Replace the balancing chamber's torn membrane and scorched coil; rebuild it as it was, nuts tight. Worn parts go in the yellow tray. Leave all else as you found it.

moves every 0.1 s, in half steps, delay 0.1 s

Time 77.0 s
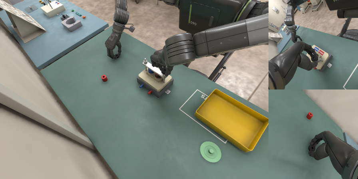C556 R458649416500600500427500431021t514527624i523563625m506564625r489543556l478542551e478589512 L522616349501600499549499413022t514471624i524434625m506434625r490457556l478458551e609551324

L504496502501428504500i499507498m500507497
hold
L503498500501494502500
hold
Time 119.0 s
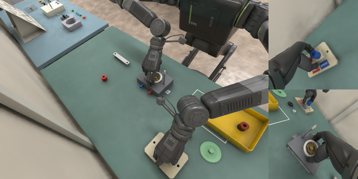C556 R512639360500600500455500411069t515504625i524588625m507588625r490540566l478539559e476570443 L515645273508599491573500569037t515480624i523427625m506427626r490457556l478458551e605583312

Ri500501500m500495500 L501466502t500503500i500499500e498482504
Ri500499500m499500500 L501444502i500499500r500502504l501502503
R501498504t500507500i500496500m500497500 L501428507r500501504l500501503
R501486504t501514500i500493500m500494499r500500497l501500497 L500430523500502500500t501500500r500502507l501502506
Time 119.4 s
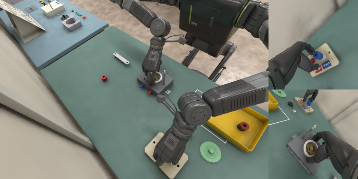C556 R512639359500600500455500411070t515502625i524588625m506586625r490540566l478539559e476570443 L515638273508599491573500569043t514483624i523425625m506424626r490458557l478458551e606579312

R501470504t501518500i499491500m500491499 L498436542l500501504
R501440502i499490500r500500497 L498440568500504500500t500499500r500500504l500500503
R501414502t501518500i499490500m500489499r500500497l501501498 L499440588501506502500r500500502l500500502
R500400503l501501498 L501446597501508502500r500500502
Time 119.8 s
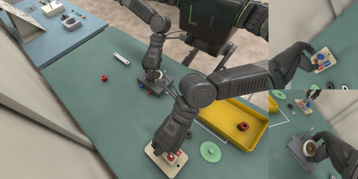C556 R512633360500600500455500411066t515505625i524586625m506586625r490540563l479539556e476567444 L514625281508599491574500567043t515483624i523425625m506424626r490459563l478460557e608573313

R497398505t500518499m500490499r500500497l500500498 L499450601503510500500
R480416513r500501497l500500498e506466533 L497456602504512502500r500500501l501500501e503466513
R458440524500502500500 L497460605505514503500r500500501
R432468540500506500500r500501498l500501498 L498464607505516503500
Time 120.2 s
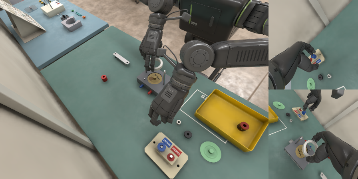C556 R511613361500600500455500411066t515504625i524586625m506585625r490540559l479540554e478559450 L514615302505600492578501562043t515482624i523425625m506424626r490459565l478460559e610565316

R415494550500508500500 L497470608506516501500l500501501
R406514555500510500500t501519499r500501498l500501498 L495476609504516502500
R407526557500514500500 L498484612505516503500
R412532553501516502500e486530565 L498496609505516503500
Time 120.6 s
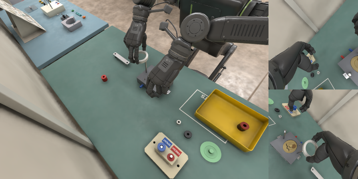C556 R494611370500600500450500413066t515504624i524586625m506585625r490541557l478541552e474562465 L513609325503600495585500552043t515482624i523425625m506424626r490460566l478461560e610560318

R413536552501516502500r499501499 L500508608506514501500e476484514
R414540549500518500500 L500530602506512501500
R415544550500518500500 L500548592504510502500
R416548549501516502500 L499574572503508500500
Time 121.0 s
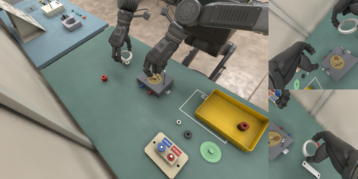C556 R475619381500600500440500420066t515504624i524586625m506585625r490542556l478541551e471570479 L513611347501600498590500543043t515482624i523425625m506424626r490460566l478461560e605558321

R420550547501516502500 L500588551503504500500
R421554545500514500500 L501588527501502502500
R424558543498512501500e500532538 L503578510501502502500
R429562542500510503500e504528530 L505560503
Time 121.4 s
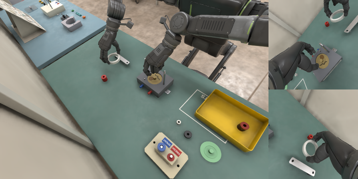C556 R457630391501600500431501427066t515504624i524586625m506585625r490542556l478541551e470578489 L512628359500600499592500540043t515482624i523425625m506424626r490460566l478461560e596563321

R438562537501506502500 L503542500
R459556525500504500500 L503526500
R480546513 L503518500
R495530504 L502508499e496502501
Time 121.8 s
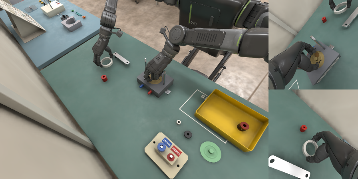C556 R443644399501600500428501431066t515504624i524586625m506585625r490542556l478541551e471584494 L512639360500600500592500539043t515482624i523425625m506424626r490460566l478461560e594569319

R503518500 Le498496501
R504506499
hold
hold
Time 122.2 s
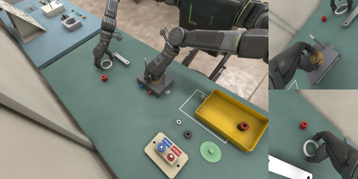C556 R442649399500600500427500431066t515504624i524586625m506585625r490542556l478541551e470586494 L512640360500600500592500540043t515482624i523425625m506424626r490460566l478461560e593569320

L503498500
Rt501514500i499493500m500493499r500501500 Lt500497500i500503500m500503500
Rt500505500i500498500m500498500r500501500 Lt500495500i500505500m500506500
R503500500t500499500i500501500m500501500r500499500 Li500505500
Rt500499500i500501500m500501500r500499500 Lt500496500i500505500m500506500
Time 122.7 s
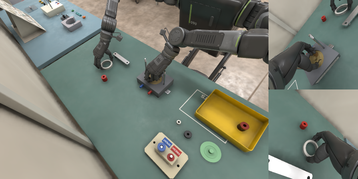C556 R442649399500600500427500431068t515503624i524586625m506586625r490543556l478541551e470586494 L512640360500600500592500539034t515478624i523429625m506429626r490460566l478461560e593569320

R503498500t500499500i500502500m500502500 Lt500496500i500505500m500506500
R503484500t500498500i500503500m500502500 Lt500496500i500505500m500506500
R503470500t500495500i500507500m500507500r500500501l500499501 Lt500496500i500505500m500506500
R503468500m500507500r500498503l501498503 Lt500496500i500505500m500506500
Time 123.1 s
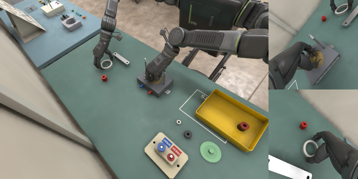C556 R442647400500600500427500431073t515501624i524589625m506588625r490542556l478541551e470586494 L512640360500600500592500539024t515474624i523434625m506436626r490460566l478461560e593569320

R503476500500502500500t500499500r500499506l501499505 Lt500495500i500505500m500506500
R503486500500508500500r500499504 Lt500495500i500505500m500506500
R503492500500516500500r500500503l500500502 L503498500t500495500i500505500m500506500
R503496500501524502500r500500502l500500502 Lt500495500i500505500m500506500
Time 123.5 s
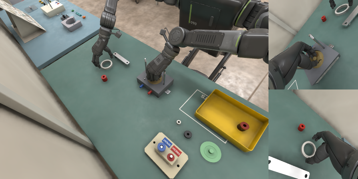C556 R442643400500600500425500434081t515499624i524594626m507595625r490540561l479540556e471585494 L512640360500600500592500539012t515469624i523440626m506443626r490460566l478461560e593569320

R503498500501530502500r500500502 Lt500500499i500506500m500501499
R503498500500534500500r500500502l500500502 Lt500498499i500501499m500503498
R503498500500538500500r500500502l500500502 Lt500493498i499503498m500505497r500500499l501499499
R503496500500538500500r500500502e495486468 Lt501489498i499503498m500506498r500500497l501500497
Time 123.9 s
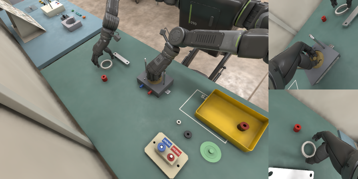C556 R442644400500600500412500453081t515499624i524594625m507595625r490540564l478540558e470584491 L512640360500600500592500540010t515469624i524443626m506444626r490460566l478461560e593569320

R504496502500536500500r500500502 Lt501490498l501500497
R504496502501532502500 L504496499r500500497l501500497
R503498500501526502500l501499501 L503494500t501492498i499504499m499506497r500500497l501499497
R502498499500518500500 L503484500
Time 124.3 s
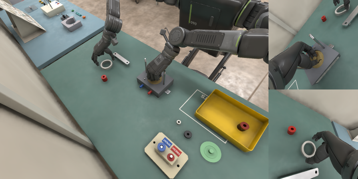C556 R443643400500600500403500477081t515499624i524594625m507595625r490540566l478540559e469582485 L512640360500600500592500539008t515467624i524443625m507444626r490460563l479461556e593569320

R503498500500512500500 L503470500r500500497l500500498
L503444500l500500498
L503418500t500492498r500499497l500500498
L503400500
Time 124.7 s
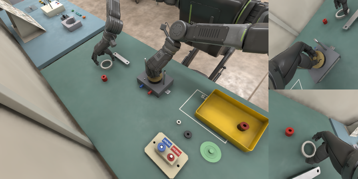C556 R442644400500600500401500484081t515499624i524594625m507595625r490540566l479539560e469581483 L512631360500600500592500539008t516467625i524443626m506445626r490460559l479460553e595565320

L505396496
L517406486m500505498r500499499l500499499e534460511
L533420474500498500500
L553450455500494500500
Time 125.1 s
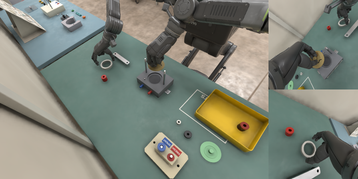C556 R442644400500600500401500484081t515499624i524594625m507595625r490540566l479539560e469581483 L514611358500600500592500540008t516467625i524443626m506445626r490459558l479460552e601556322

L572478440500492500500r500499499l500499499
L580502430500490500500
L581518432500490500500
L581530432500486500500e593534482
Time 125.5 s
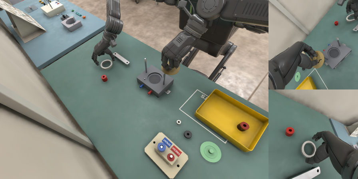C556 R443643400500600500401500484081t515499624i524594625m507595625r490540566l479539560e469581483 L529608345500600500589500545008t516467625i524443626m506445626r490458557l478458551e618558318

L577534433500484500500
L578536435500484500500
L578540435500484497500
L577544436499482498500
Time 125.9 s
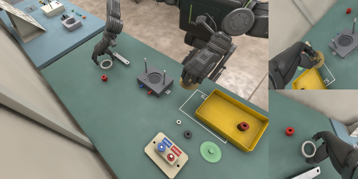C556 R443643400500600500401500484081t515499624i524594625m507595625r490540566l479539560e469581483 L546616331499600500584501555008t516467625i524443626m506445626r490458557l478458551e638567314

L572546437500484500500
L574546438500486500500t499491497
L574548438499488498500
L569548442499490498500
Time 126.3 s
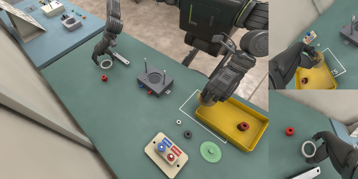C556 R443643400500600500401500484081t515499624i524594625m507595625r490540566l479539560e469581483 L563627315500600500576500565008t515467624i524443626m506445626r490458557l478458551e661583317

L561544448500492500500
L546532461500494500500
L530520476
L512506490
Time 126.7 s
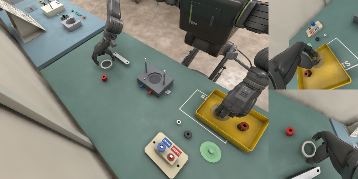C556 R443643400500600500401500484081t515499624i524594625m507595625r490540566l479539560e468582483 L573634307500600500573500568008t515467624i524443625m506445626r490458557l478458551e670590321

hold
hold
L500498503
R501500502 L501500502
R500508503 L500508503
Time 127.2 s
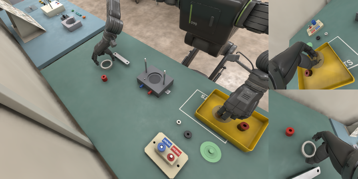C556 R443643400500600500401500484081t515499624i524594625m507595625r490540566l479539560e468581483 L574635306500600500573500568008t515467624i524443625m506445626r490458557l478458551e671591322

R500518503 L500518503
R498522501 L498532504
R500520500 L500542503
R501512502 L501538502
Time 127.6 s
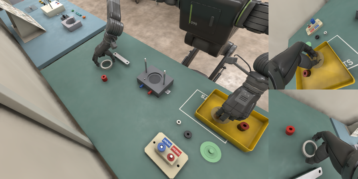C556 R442647400500600500401500484081t515499624i524594625m507595625r490540566l479539560e468583482 L573639306500600500573500568008t515467624i524443625m506445626r490458557l478458551e671592322

L501528502
L501518502
L501512502
L501506502
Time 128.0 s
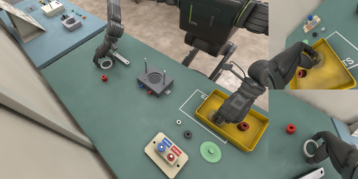C556 R442649400500600500401500484081t515499624i524594625m507595625r490540566l479539560e468584482 L573647306500600500573500568008t515467624i524443625m506445626r490458557l478458551e671593322

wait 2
Lt500496499i500502499m500503499
Lt500501500i500501500m500501500
Li500499500m500499500
L501496502t500501500i500498500m500498500
L501486502t500502500i500497500m500497500e497492497
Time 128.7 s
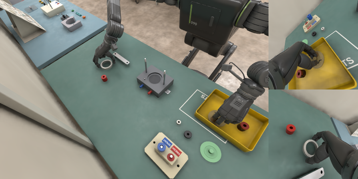C556 R442649400500600500401500484081t515499624i524594625m507595625r490540566l479539560e468584482 L573647306500600500573500568011t515469624i524442626m506444626r490458557l478458551e671593322

L500472500t500503500i500497500m500497500e496490498
L495454494t500506500i500492500m500490500r500501502l500501503e496488495
L491448482t500503500m500492499r500503504e488486494
L476456455498498501500t500501500r500502506l501502506e472478487
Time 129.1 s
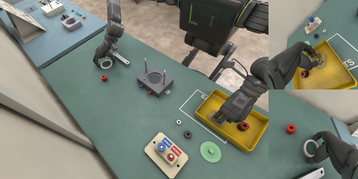C556 R443649400500600500401500484081t515499624i524594625m507595625r490540566l479539560e468584482 L573641305500600500573500568022t515473625i524436625m506437626r490458558l478459553e671592322

L464476429i500499500r500500504e457474478
L454494414r500501503l500500503e445474473
L454508411r500500502l500500502e443478474
L458516419r500500502l500500502
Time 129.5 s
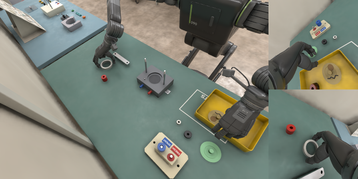C556 R442649400500600500401500484081t515499624i524594625m507595625r490540566l479539560e468584482 L564637289500600500573500569024t515473624i524434625m506434625r490460563l478460557e663586318

L463520425r500500502
L473520447r500500502
L485516468
L496508488
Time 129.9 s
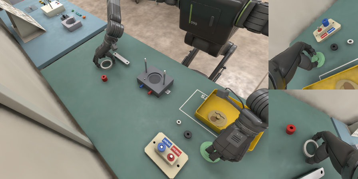C556 R442649400500600500401500484081t515499624i524594625m507595625r490540566l479539560e468583482 L557642275500600500573500569024t515473624i524434625m506434625r490460566l478461559e651584313

L499500498
hold
hold
hold
hold
